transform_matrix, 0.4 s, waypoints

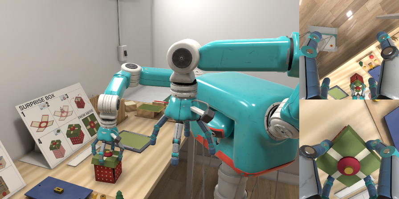R 533 -104 94, 9 2 -100, 82 -57 6, 86, tips 0 -51 123, 49 0 123, 0 49 123, -49 0 123. L 425 291 318, 1 1 -100, 64 77 1, 126, tips 0 70 123, 71 0 123, 0 -71 123, -71 0 123. Base. Camera 689 766 613, -34 -89 -31, -93 36 -1
right matrix: 0.566 0.819 0.092 0.533 0.821 -0.570 0.019 -0.104 0.068 0.065 -0.996 0.094; gripper: 0.086; thumb: 0.000 -0.051 0.123; index: 0.049 0.000 0.123; middle: 0.000 0.049 0.123; ring: -0.049 0.000 0.123
left matrix: -0.770 0.638 0.010 0.425 0.638 0.770 0.005 0.291 -0.004 0.010 -1.000 0.318; gripper: 0.126; thumb: 0.000 0.070 0.123; index: 0.071 0.000 0.123; middle: 0.000 -0.071 0.123; ring: -0.071 0.000 0.123
base: 0.000 0.000 0.000

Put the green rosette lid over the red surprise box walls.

right matrix: 0.570 0.822 0.001 0.533 0.822 -0.570 0.008 -0.104 0.007 -0.003 -1.000 0.083; gripper: 0.071; thumb: 0.000 -0.046 0.123; index: 0.036 0.001 0.122; middle: 0.000 0.035 0.122; ring: -0.036 0.001 0.122
left matrix: -0.770 0.638 0.009 0.425 0.638 0.770 0.005 0.291 -0.004 0.010 -1.000 0.318; thumb: 0.000 0.070 0.124; middle: 0.000 -0.070 0.123
